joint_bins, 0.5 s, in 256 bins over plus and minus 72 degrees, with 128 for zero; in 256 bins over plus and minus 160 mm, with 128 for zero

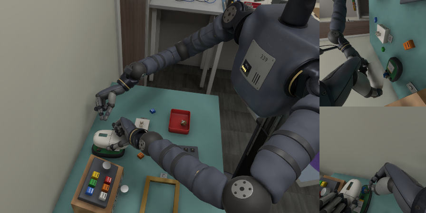R joints 25 39 -37 104 30 -42 82, 602 -130 120, 26 72 -64, 94 -34 0, 0, tips 15 39 125, 17 50 125, 7 43 74, -10 40 66, -21 39 60. L joints 71 31 -101 93 49 -9 -42, 579 -36 100, 76 -28 -59, 35 94 -1, 45, tips 16 -4 125, 14 -85 125, 6 -45 62, -10 -43 56, -22 -42 51. Torso joints 817. Camera 604 555 797, -23 -70 -68, -97 25 6

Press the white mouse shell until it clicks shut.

128 128 128 128 128 128 128 0 129 131 127 129 127 127 128 128 124 128 128 125 128 129 126 127 121 126 119 129 130 128 80 127 128 128 128 128 128 128 128 128 128 128 128 128 128 128 128
